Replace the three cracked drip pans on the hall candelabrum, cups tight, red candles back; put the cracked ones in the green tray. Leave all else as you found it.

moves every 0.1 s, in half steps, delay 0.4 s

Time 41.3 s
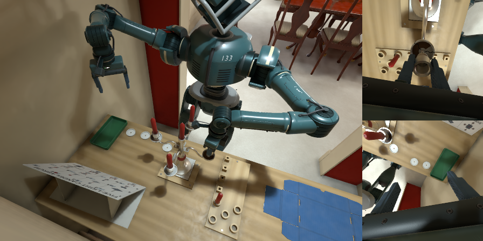C550 R440629398500600500404500471084e422587466 L537676357496600502551500586030e616616349

R609518447500476500500e550474419 L605474441500500496500
R607522449500474500500e554482417 L595480444500500496500
R607530451500474500500 L575490454
R605536453500474500500 L551498469
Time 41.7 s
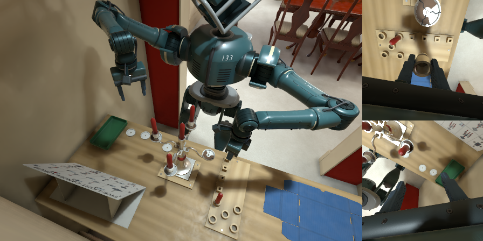C550 R462629386499600501409500458070e430579449 L558671347498600501551500586030e636615358

R603540458500474500500 L526500485
R603546460500472500500 L508500496
R599552462500474500500e568516428 L500500500
R597560464500474500500e572522432
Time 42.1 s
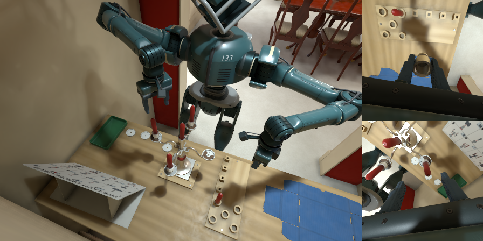C550 R485634375498600501419499442070e442577432 L576667336499600501551500586030e646616366

R593566468500476500500e570530436
R591574470500476500500e571538440
R581580474498478500500
R574590478500480500500
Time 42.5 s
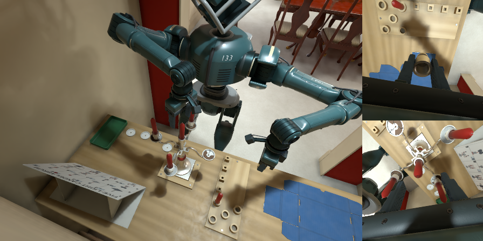C550 R506644367497600502431499427070e457581416 L578667335500600500551500586030e646616366

R560596483500484500500
R546596487500486500500
R526578493498490500500
R510554496498494500500
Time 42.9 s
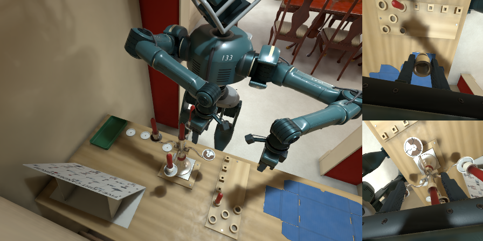C550 R525660361497600502444499417070e471590404 L578667335500600500551500586030e646616366

R500528498
hold
R500500500
hold
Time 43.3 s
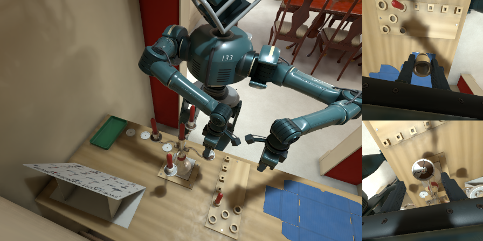C550 R533678359496600502452500412070e478599399 L578668335500600500551500586030e646616366

R500502500
R498518498
R494538498
R496542498
R498534500
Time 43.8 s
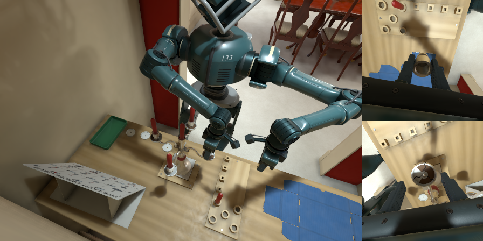C550 R533680359496600501452499412070e478600399 L578667335500600500551500586030e646616366

R500518500
hold
hold
R500500500500498500481
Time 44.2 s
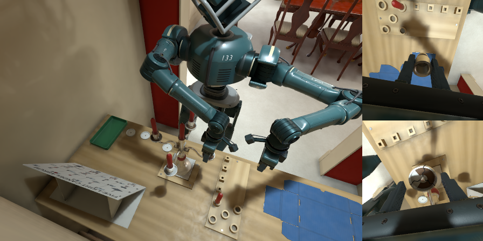C550 R532687358496600501452499412070e478604398 L578668335500600500551500586030e646616366

hold
R500500500500500500500
hold
hold
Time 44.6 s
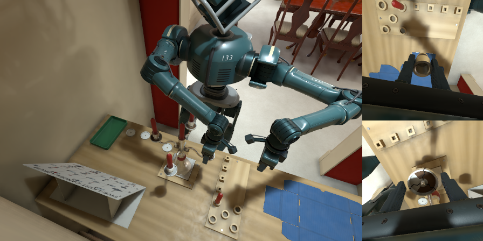C550 R532689358496600501452499412070e478605397 L578667335500600500551500586030e646616366

hold
R500484500500500500494
R500466498
R498450498500502500500
R494436496500504500500
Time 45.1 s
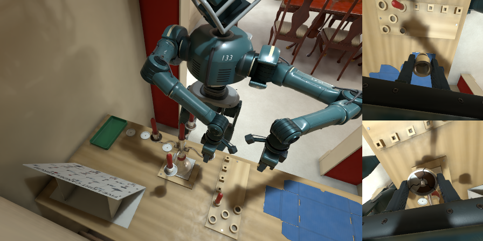C550 R532689358496600501453499412055e478605397 L578667335500600500551500586030e646616366

R480416490500508500500
R462398483500510500500e475446525
R437394479500512500500
R421404480500514500500
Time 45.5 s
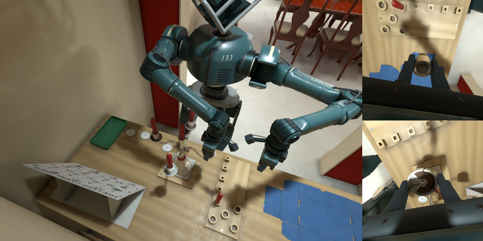C550 R532681358496600501452499412055e477600399 L578667335500600500551500586030e646616366

R406420482500516500500
R394434489500518500500
R384452497500520500500
R378470505500518500500
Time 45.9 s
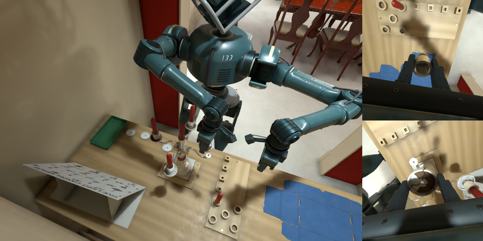C550 R522660355497600501446499416055e469590405 L578667335500600500551500586030e646616366

R374488513500520500500
R374504521500520500500e429498554
R377518529500522500500
R381530537500522500500
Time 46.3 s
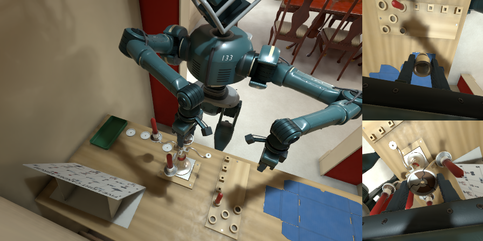C550 R500648353497600501435499424055e455586413 L578667335500600500551500586030e646616366

R387540541500522500500
R391548545500522500500
R395556549500522500500
R401562550500522500500e451526561
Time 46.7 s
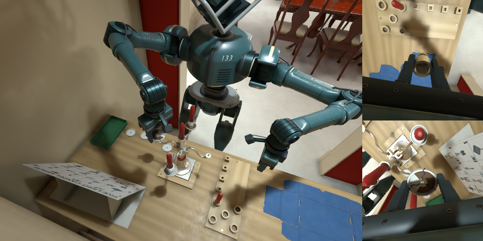C550 R474649358498600501424499435055e439587425 L578668335500600501551500586030e646616366

R403568552500522500500
R409568552500522500500
R411572554500522500500
R413576556500522500500e463554559
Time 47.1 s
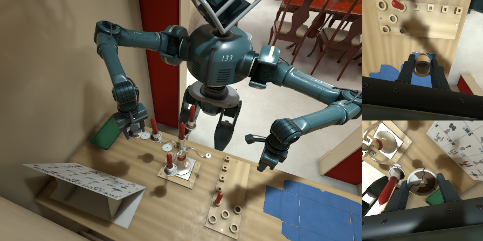C550 R451660368499600501415500448055e427593438 L578667335500600500551500586030e646616366

R415580558500522500500e467558559
R419580556500520500500e473560557
R421582556500520500500e479556555
R423586556500520500500e487544544
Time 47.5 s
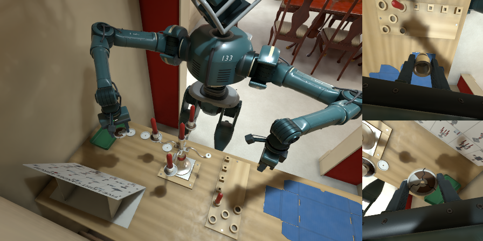C550 R432675379499600501407500462055e419602451 L578667335500600500551500586030e646616366

R425588556500518500500
R429588556500516500500e493544536
R431588556498516500500e493546532
R429594558500516500500
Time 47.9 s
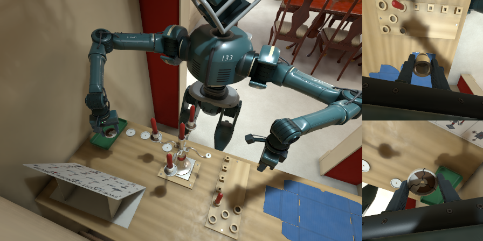C550 R415692390500600501403500477055e414614461 L578667335500600500551500586030e646616366

R435592552500514500500
R443586545500510502500
R459570535498508502500
R473550523
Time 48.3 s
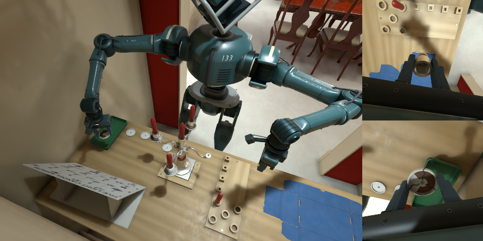C550 R400711402501600501401501489055e413623467 L578667335500600500551500586030e646616366

R488526510500502500500
hold
hold
hold
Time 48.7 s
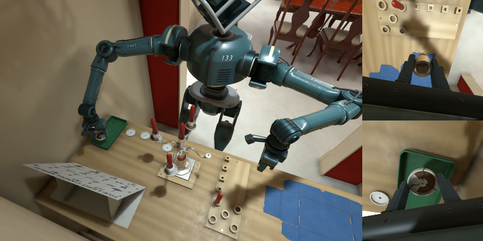C550 R390728411501600501400501496055e414629466 L578667335500600500551500586030e646616366

R504514492498500500500
R506528486496500500500
R506536488
R502534494
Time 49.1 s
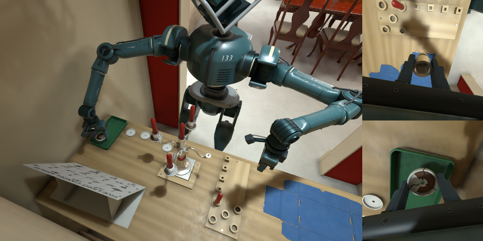C550 R389730412501600501400501496055e414630465 L578667335500600500551500586030e646616366

R500526498
R500518498
R500508500500500502500
R500502500
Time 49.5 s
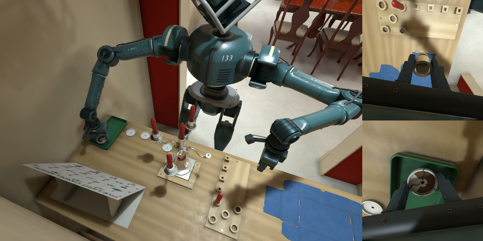C550 R390736410501600499400501496055e415634462 L578667335500600500551500586030e646616366

hold
hold
R500500500500500500510
R500500500500500500508
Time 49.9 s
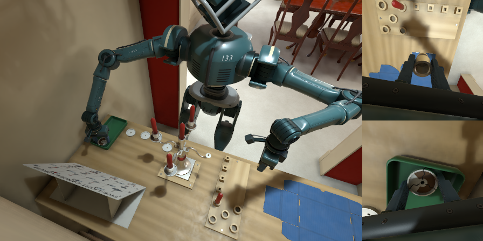C550 R390739410500600499400500496055e415635461 L578667335500600500551500586030e646616366

hold
hold
R500490500
R500474500
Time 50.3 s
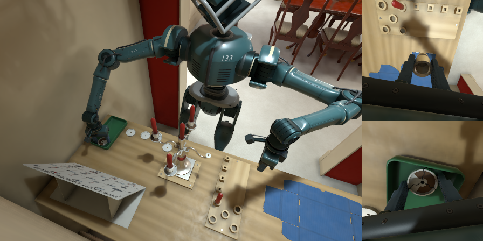C550 R390739410500600499400500496063e415635461 L578667335500600500551500586030e646616366

R502458502500500500507
R506450504
R524454507
R554462515
R587474520
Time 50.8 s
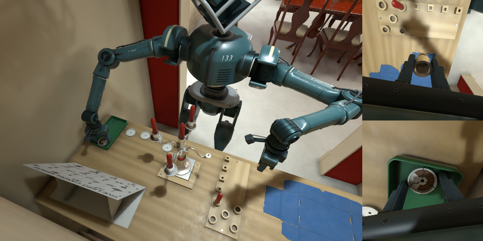C550 R390735410500600499400500496063e415632463 L578668335500600500551500586030e646616366

R604486520
R614496515
R614504513
R616510515
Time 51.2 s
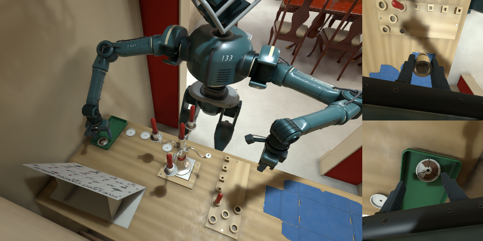C550 R397726412500600499400500496070e413627472 L578668335500600501551500586030e646616366

R616514517
R610516519
R605518526502502498500
R589516526
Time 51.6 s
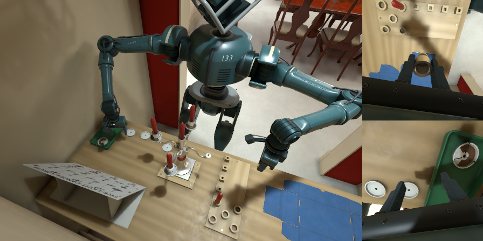C550 R421726415499600499400499496070e413627475 L578667335500600501551500586030e646616366

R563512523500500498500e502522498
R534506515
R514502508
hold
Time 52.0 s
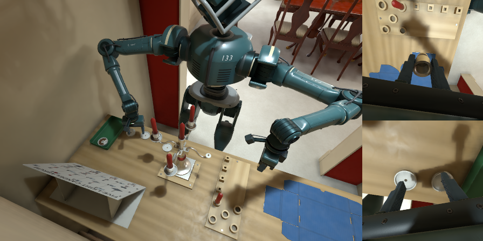C550 R444729419499600500400499497070e414630471 L578667335500600500551500586030e646616366

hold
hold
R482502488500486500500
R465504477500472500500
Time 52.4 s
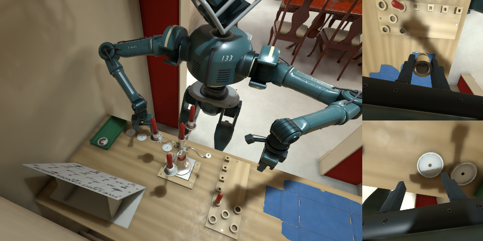C550 R450730422500600500400500497070e414632471 L578667335500600500551500586030e646616366

R461514471500464500500
R469524473500466500500
R482530482500478500500
R494532494
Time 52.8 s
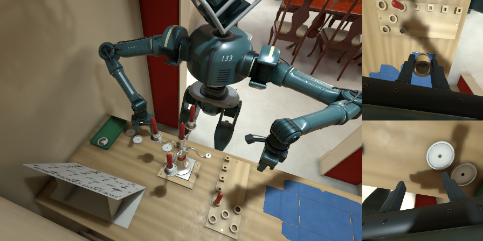C550 R448731421500600500400500490070e414632471 L578667335500600500551500586030e646616366

R500528500
R500524502
R500516502
R500516502500500498482
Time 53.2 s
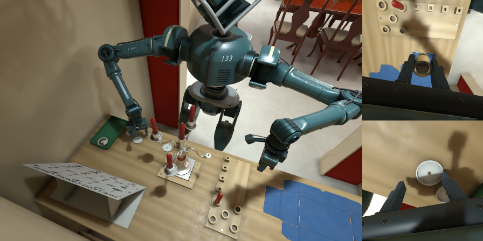C550 R442736416500600500404500471070e414634466 L578668335500600500551500586030e646616366

hold
hold
hold
hold
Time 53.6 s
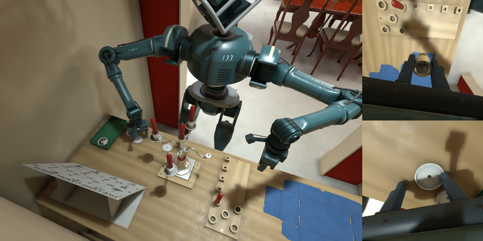C550 R442738416498600499404498471070e415635465 L578667335499600500551500586030e646616366

R508514506
hold
hold
R508502506
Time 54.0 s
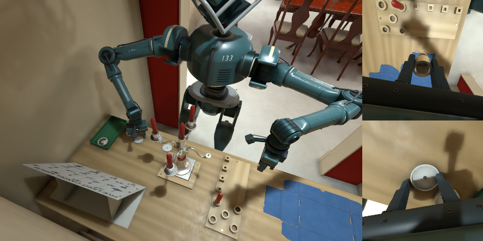C550 R441738415497600499404497471053e415635465 L578668335500600500551500586030e646616366

R506490504504500494517
R498480496504500492500
R494476490502500492500
R494486492502500494500
hold
R500500500
hold
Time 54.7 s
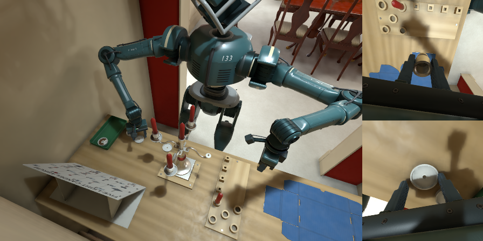C550 R442735415501600501404501471068e414633467 L578667335500600500551500586030e646616366

hold
hold
R500512500498502502500
R500526500496502506500e502504486
R502530500e504510482
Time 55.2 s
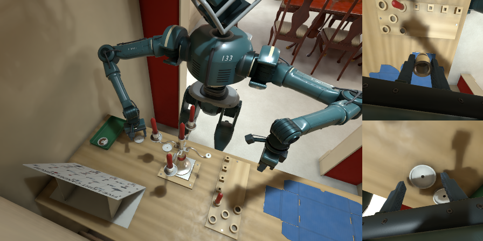C550 R441734414503600501404503471070e414633467 L578667335500600500551500586030e646616366

R500522498
R500514500
L500500500
hold
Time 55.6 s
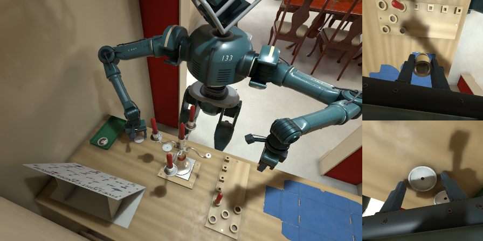C550 R441738414500600500404500471070e415634464 L578667335500600500551500586030e646616366

R500500500500500500482
hold
hold
hold
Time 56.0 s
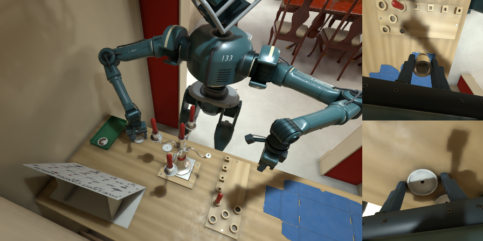C550 R441740414500600500404500472070e415635464 L578668335500600500551500586030e646616366

R500500500500500500493
hold
hold
R500480500
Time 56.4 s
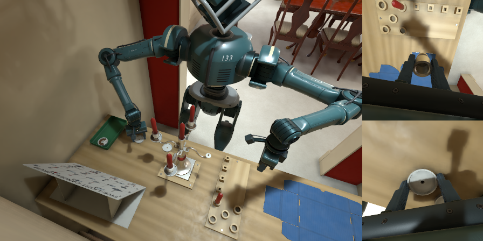C550 R441740414500600500404500472055e415635464 L578668335500600500551500586030e646616366

R502456500
R508428498
R516406494500502500500
R526390489502504500500
R536386487502504500500e496460510
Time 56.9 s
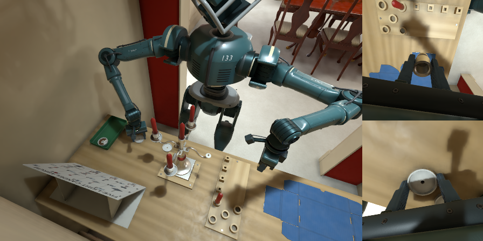C550 R441737414500600500404500472055e414633466 L578668335500600501551500586030e646616366

R544384485502504500500e498462498
R550386485502506502500e498464486
R556390483502506500500e501464474
R560394481502506500500e501462464
